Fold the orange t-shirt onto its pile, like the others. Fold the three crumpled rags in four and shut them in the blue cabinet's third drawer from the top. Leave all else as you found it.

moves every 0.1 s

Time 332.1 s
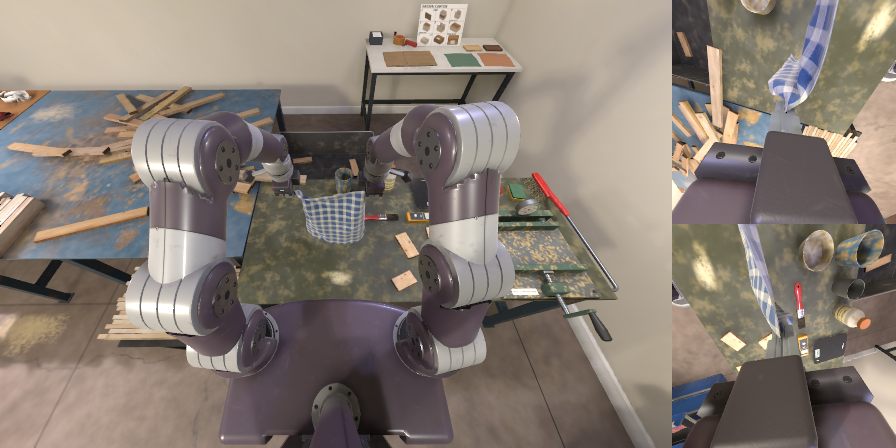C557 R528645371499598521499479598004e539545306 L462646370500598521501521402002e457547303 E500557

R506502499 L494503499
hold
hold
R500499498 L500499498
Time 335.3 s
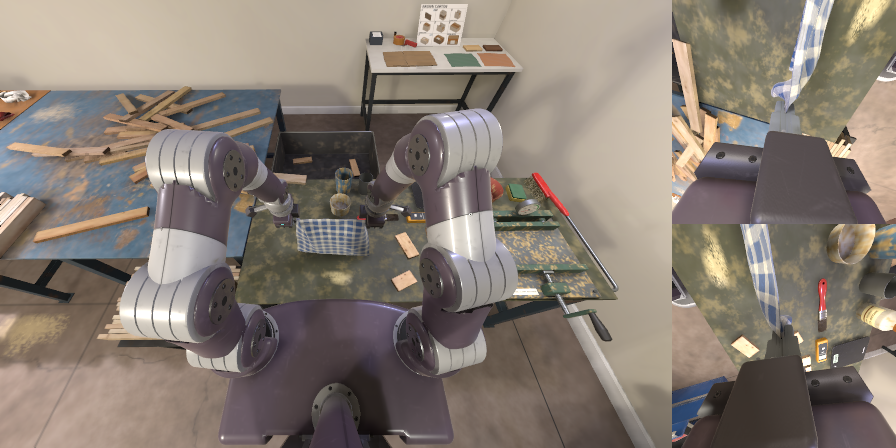C557 R530665355500598521499479598004e538549309 L461667354500598521501521402002e457551304 E500557

R500522477499500500500 L500522478499500500500
R500521477498500500500 L500521478
R500522477497500500500 L500522478498500500500
R500522477497500501500 L500522477497500500500
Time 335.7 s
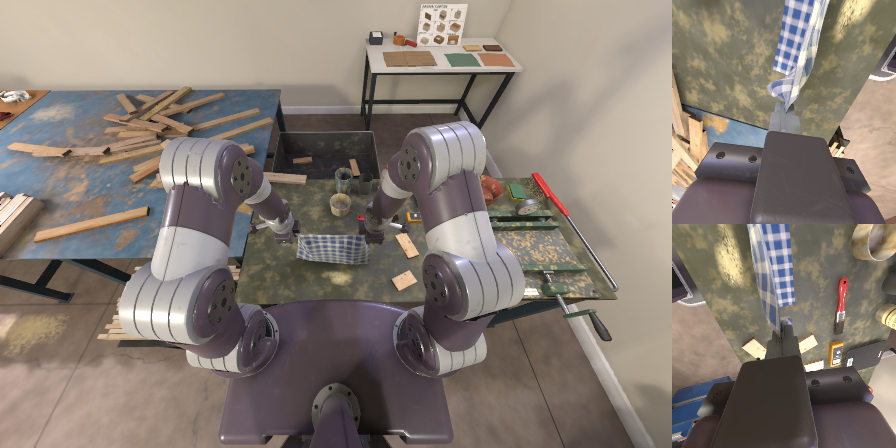C557 R530675346500598518499482598004e536553310 L461677345500598519501519402002e458555305 E500557

R500522476497500500500 L500522477496500500500
R500521476497500500500 L501522477496500500500
R500521476496500500500 L501522477496500500500
R501521476496500500500 L501521477497500500500
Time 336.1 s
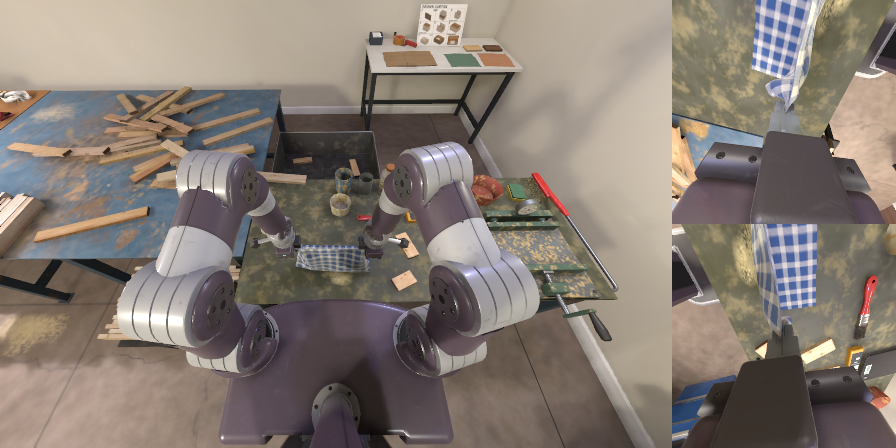C557 R530685337500599513499487599004e535561309 L461686336500599513501513401002e459562307 E500557

R501521475496500500500 L500520477496500500500
R501520475496500500500 L500520475496500500500
R501519474495500500500 L501520474495500500500
R500518474495500500500 L501519475495500500500
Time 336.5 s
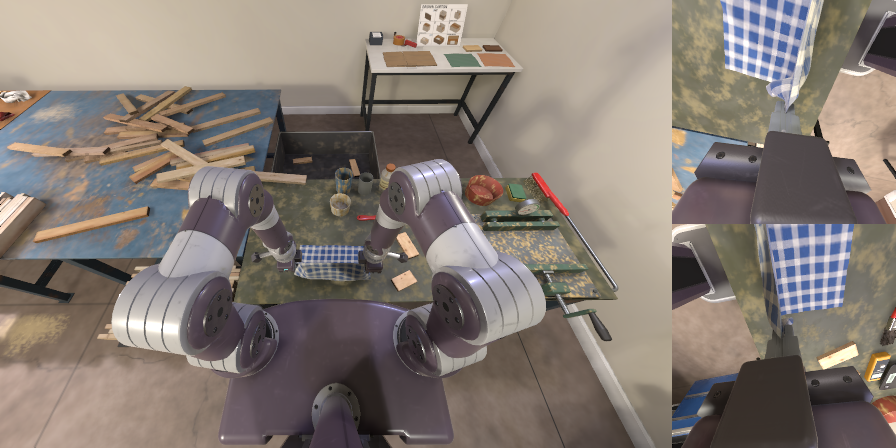C557 R530693327500600507499493600004e534568308 L461695326500600507501507400002e459568306 E500557

R500517474495500500500 L500518475495500500500
R501516475495500500500 L500516475495500500500
R501512480496500500500 L501512480496500500500
R500508486 L501509485
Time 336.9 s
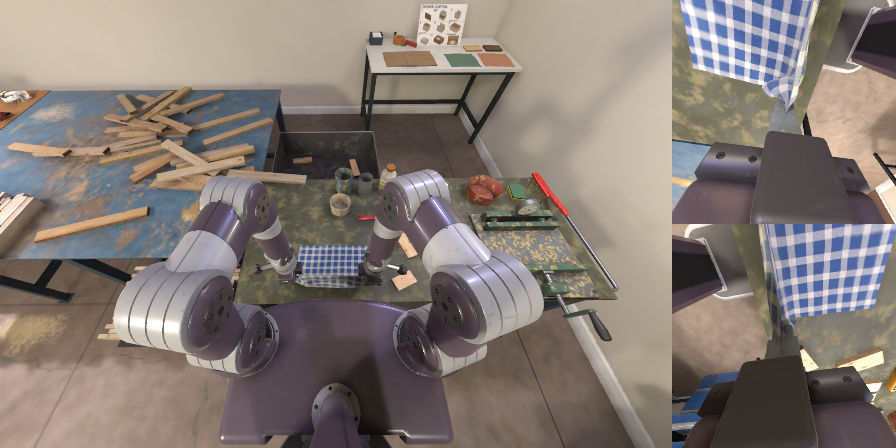C557 R530699318500600501499499600004e533573308 L461701317500600501501501400002e460574306 E500557

R500504492499500500500 L500505491499500500500
hold
hold
hold
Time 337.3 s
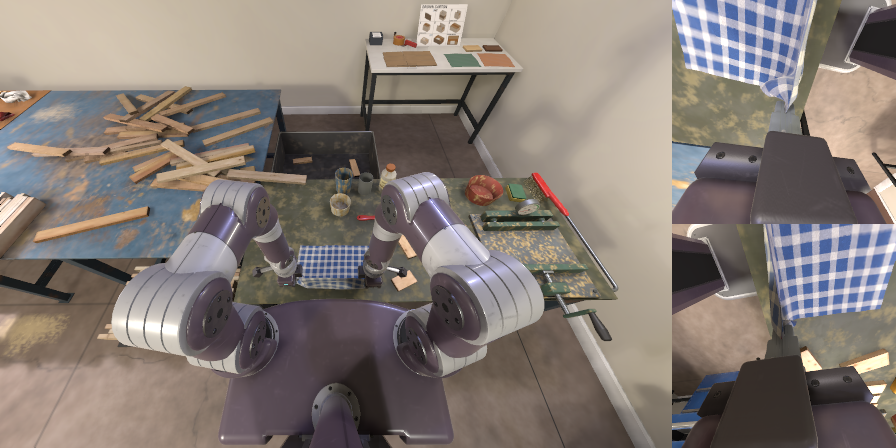C557 R530701316500600500499500600004e533574308 L461702315500600500501500400002e460575305 E500557

hold
hold
R501500499
hold
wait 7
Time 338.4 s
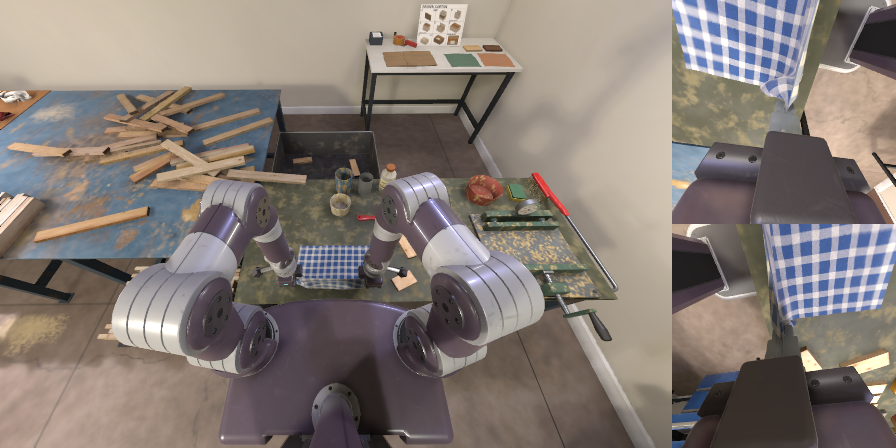C557 R530701316500600500499500600004e533575308 L461702315500600500501500400002e460575305 E500557

Le499501498
Le499501495
L501499499e499501495
R501499500 Le499501498
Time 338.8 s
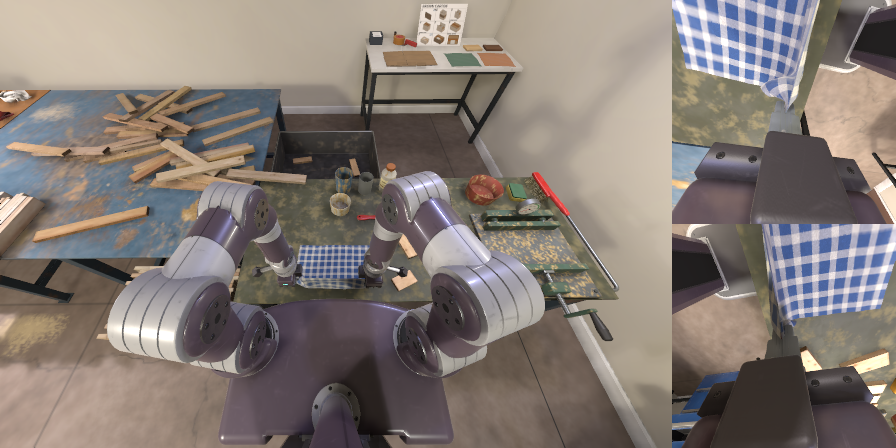C557 R530700317500600500499500600004e533574308 L461701315500600500501500400002e460575304 E500557

Le499500500
hold
hold
Re499499503
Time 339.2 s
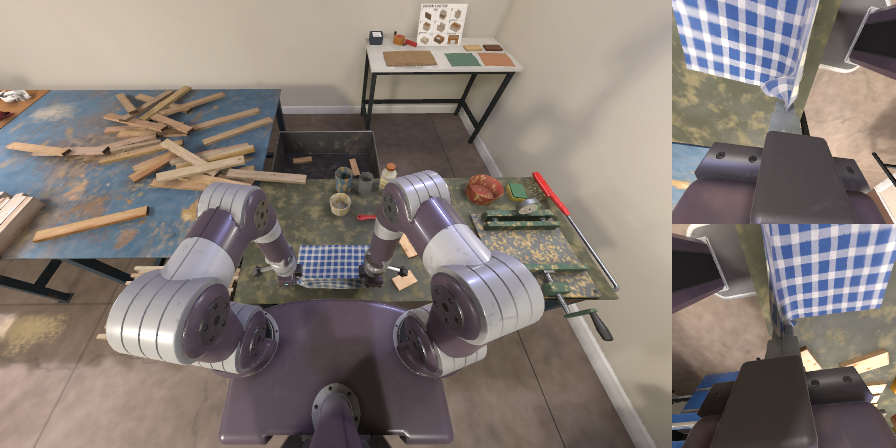C557 R531700317500600500499500600004e533574308 L461701315500600500501500400002e460575303 E500557

R501499499
hold
hold
R501498504 L500498504499500500500e499500502
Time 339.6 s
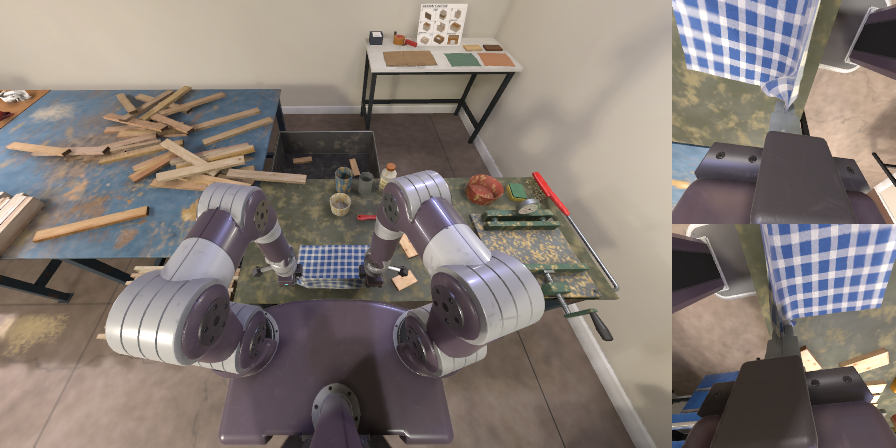C557 R531700317500600500499500600004e533574308 L461701316500600500501500400002e460575303 E500557

R501496510499500499500 L500496509e498499500
R501495516e498497510 L501495515498500500500e498499503
R501495520498500500500 L501494520498500500500
R500495523498500501500 L501495522497500500500
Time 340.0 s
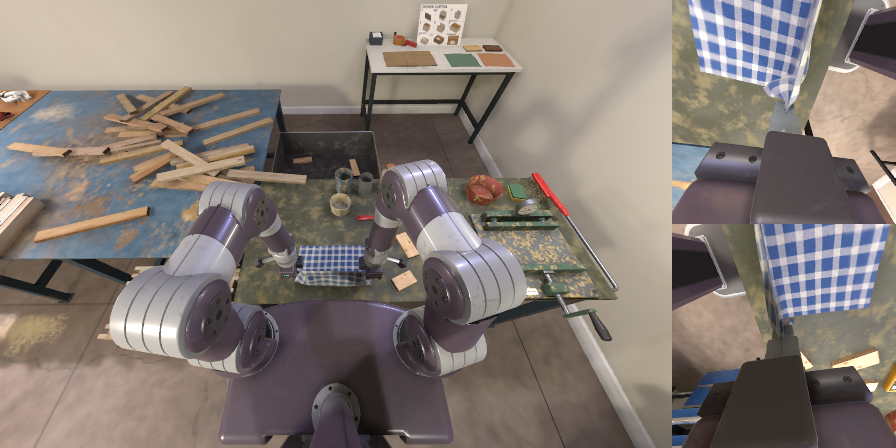C557 R531699324501600497499503600004e533573314 L462700323500600498501498400002e459575305 E500557

R500496524498500501500 L501496523
R500499523497500500500 L501498523497500500500
R500500522496500500500 L500499522496500500500
R500503522496500500500 L500502522495500500500
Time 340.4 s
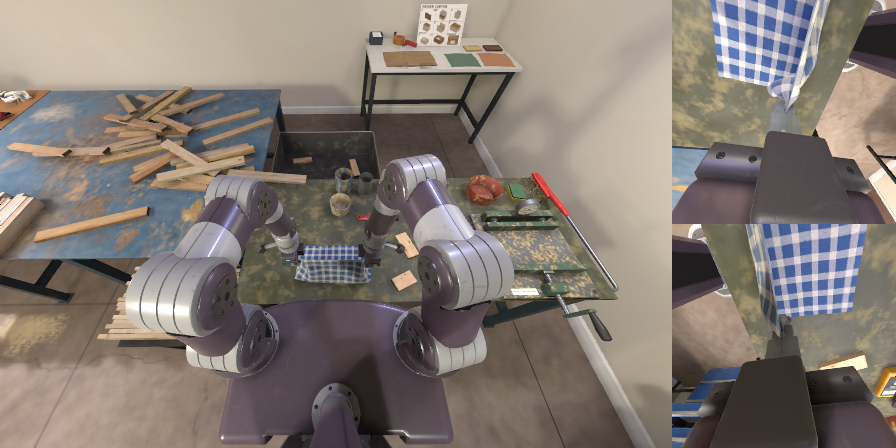C557 R531698334500600492499508600004e535574319 L462700333500600492501492400002e459577310 E500557

R501505522495500500500 L501505522495500500500
R501508522494500500500 L501508522495500500500
R501510521494500500500 L500509522495500500500
R501511520495500500500 L500510520494500499500
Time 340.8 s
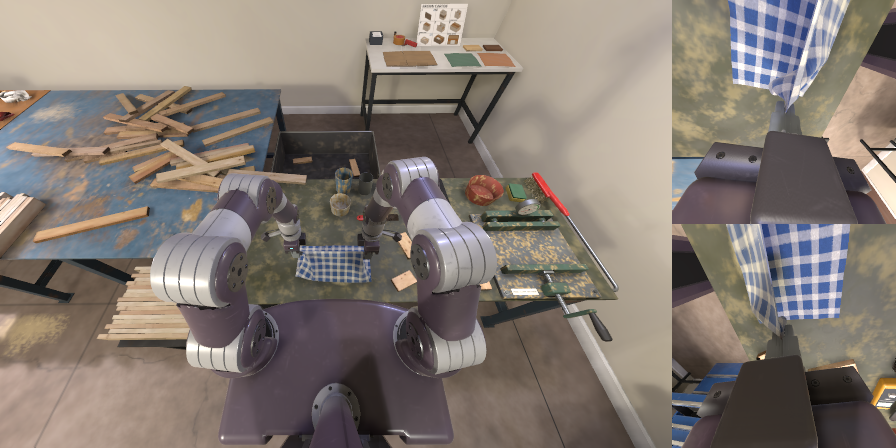C557 R531702343500599483499517599004e536581325 L462704342500599484501484401002e459584318 E500557

R501512519495500500500 L500511519494500499500
R500512518495500500500 L501512518495500500500
R500513517495500500500 L501513517495500500500
R501515516495500500500 L501515516495500500500
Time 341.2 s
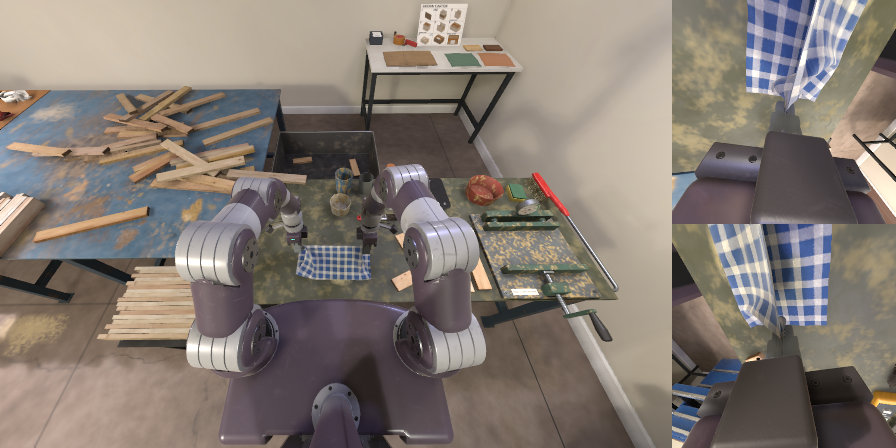C557 R531707350500597476499524597004e537591331 L462709349500597476501476403002e459594325 E500557

R501517515495500500500 L500516515495500500500
R501517514495500500500 L500517514495500500500
R500517513496500500500e501517506 L501517513496500500500e500527517
R500515510497500500500e500513508 L501514509497500500500e500521515
